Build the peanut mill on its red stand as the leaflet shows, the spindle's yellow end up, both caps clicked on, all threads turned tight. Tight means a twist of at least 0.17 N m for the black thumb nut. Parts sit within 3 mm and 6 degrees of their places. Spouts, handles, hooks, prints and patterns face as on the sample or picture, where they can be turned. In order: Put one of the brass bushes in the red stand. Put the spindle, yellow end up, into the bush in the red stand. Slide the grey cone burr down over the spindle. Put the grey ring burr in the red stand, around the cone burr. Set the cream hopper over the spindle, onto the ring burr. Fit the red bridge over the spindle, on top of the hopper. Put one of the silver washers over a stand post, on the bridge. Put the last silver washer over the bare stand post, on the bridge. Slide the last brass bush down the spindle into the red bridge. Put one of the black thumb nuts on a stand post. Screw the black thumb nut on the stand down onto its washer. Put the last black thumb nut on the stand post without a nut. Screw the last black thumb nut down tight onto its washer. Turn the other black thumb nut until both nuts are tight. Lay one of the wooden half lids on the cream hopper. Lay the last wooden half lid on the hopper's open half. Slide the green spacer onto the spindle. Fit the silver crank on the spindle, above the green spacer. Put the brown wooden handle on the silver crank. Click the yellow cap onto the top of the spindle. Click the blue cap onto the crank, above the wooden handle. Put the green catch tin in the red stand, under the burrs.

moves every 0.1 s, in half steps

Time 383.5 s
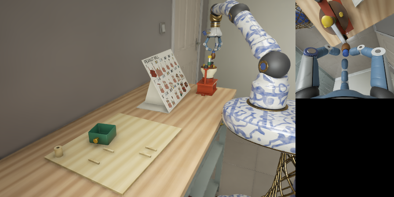C521 R607556608499600493501507600027t500479632i518511632m481511632e611500531

R519464488
R519472488
R516484491
hold
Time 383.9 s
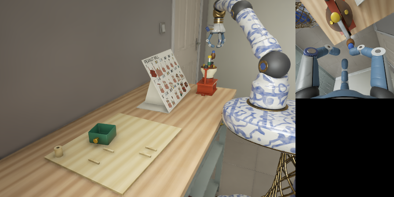C521 R611550606499600493501507600027t500479632i518511632m481511632e613496529

R503498497
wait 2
Rt500499501i501500501m500500501
Rt500493507i507504507m494503507
Rt500477514i523513515m478512515
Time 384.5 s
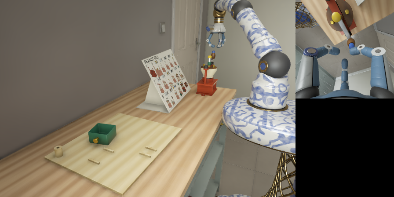C521 R611550606499600493501507600031t500477634i520512634m479512634e613496529

Rt500457515i537521515m464521515
Rt500453507i543525507m458525507
Ri529517500m471517500
Rt500481497i517510497m483510497
